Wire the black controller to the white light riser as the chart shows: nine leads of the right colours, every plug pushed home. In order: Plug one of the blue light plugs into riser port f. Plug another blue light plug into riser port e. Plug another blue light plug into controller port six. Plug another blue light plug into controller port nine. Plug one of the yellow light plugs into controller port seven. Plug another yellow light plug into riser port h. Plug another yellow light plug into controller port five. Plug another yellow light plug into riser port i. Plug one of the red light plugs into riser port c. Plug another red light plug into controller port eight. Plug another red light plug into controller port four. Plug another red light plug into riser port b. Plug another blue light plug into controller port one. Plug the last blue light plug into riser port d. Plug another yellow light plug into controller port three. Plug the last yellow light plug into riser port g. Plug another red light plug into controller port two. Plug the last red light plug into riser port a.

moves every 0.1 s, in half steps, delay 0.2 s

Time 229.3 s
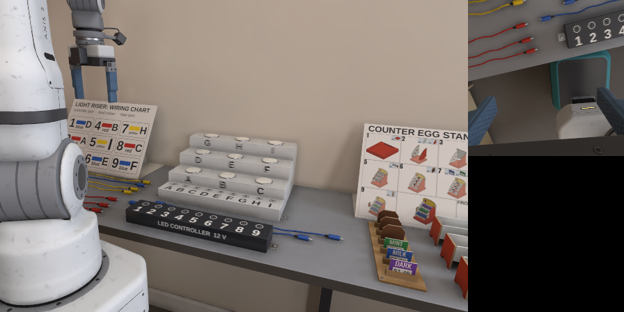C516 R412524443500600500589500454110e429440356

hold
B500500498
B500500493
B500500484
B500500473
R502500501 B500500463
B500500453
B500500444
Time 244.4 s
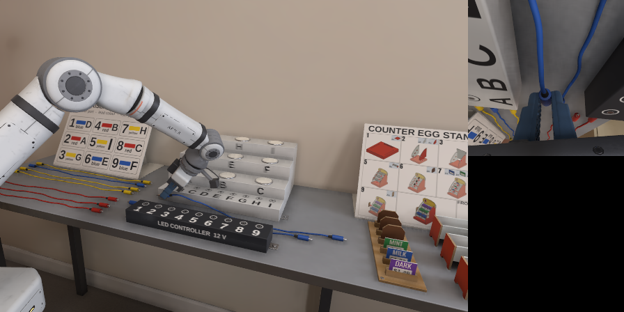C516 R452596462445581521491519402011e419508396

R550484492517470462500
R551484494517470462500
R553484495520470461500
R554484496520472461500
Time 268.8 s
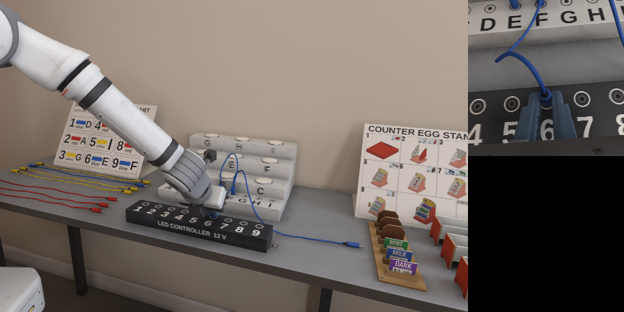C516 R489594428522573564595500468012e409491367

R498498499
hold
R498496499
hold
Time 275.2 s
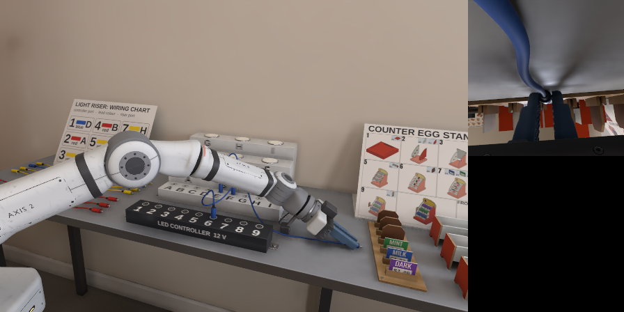C516 R579605412582553476528501596012e450545390

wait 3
R498502499
hold
hold
R498494499502502501500
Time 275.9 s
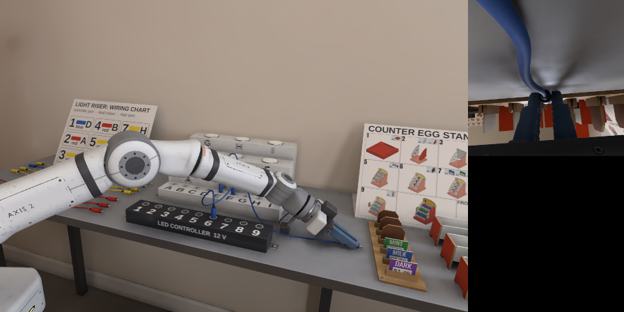C516 R579605412582552476528500596012e450544390

R496484498505504502500
R489470500513508506500
R479464497519516511500
R468468499528524517500
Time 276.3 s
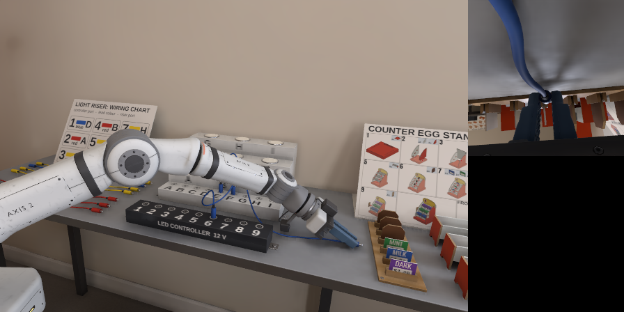C516 R578602412580555476531496595012e449542390

R460476502533528519500
R453478501538530519500
R449482501539530522500
R447482500539530522500
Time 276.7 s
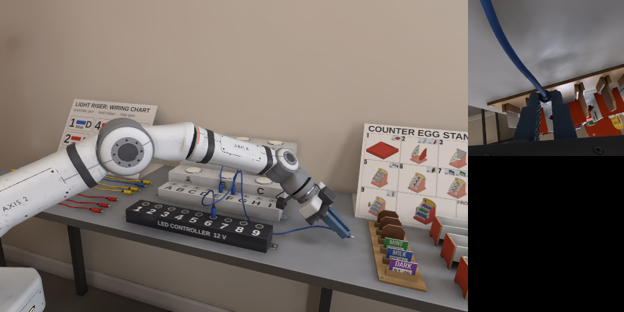C516 R570596412567570476550480584012e447536389

R446484502537530521500
R442484503537532521500
R442486503539532522500
R442486503539530522500
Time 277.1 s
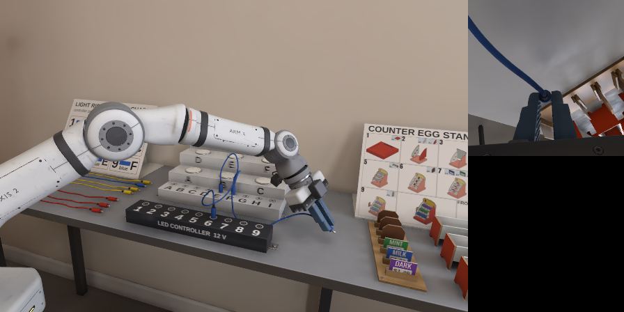C516 R558593413551584485571468563012e443528386

R441486504539530522500
R440486506539530522500
R441486504539530522500
R442488503539532522500
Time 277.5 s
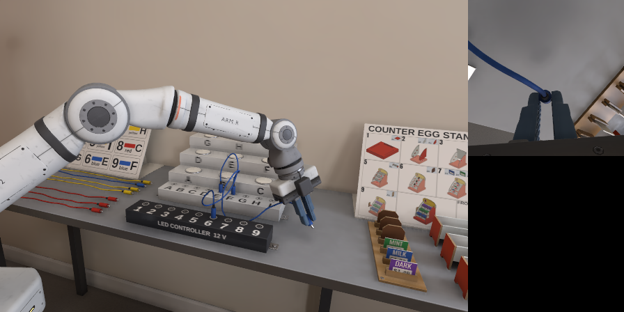C516 R545590414536593501587466534012e439519381

R443490505539532522500
R444490508537530521500
R445490506537530521500
R447492505539530520500
